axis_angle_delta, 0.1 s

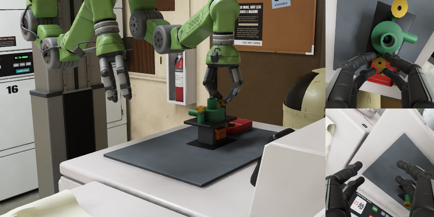R 485 -277 178, 30 -6 -95, -65 72 -25, 68, tips 18 -42 147, 18 42 147, -18 42 146, -18 -42 147. L 570 41 131, 0 0 -100, -96 -28 0, 13, tips 19 14 147, 18 -15 146, -18 -15 147, -18 15 146. Base. Camera 1282 -985 378, -66 72 -22, 74 68 -2

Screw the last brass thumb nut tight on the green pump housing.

right position: 0.0 0.0 0.0; gripper: 6.8; thumb: 0.0 -0.1 0.0; middle: 0.0 0.1 0.0; ring: 0.0 -0.1 0.0
left position: 0.0 -0.1 -0.7; rotation: 0.00 0.01 1.00 13.2; thumb: -0.1 0.0 0.0; index: 0.0 0.0 0.0; middle: 0.0 0.0 0.0
base: 0.0 0.0 0.0
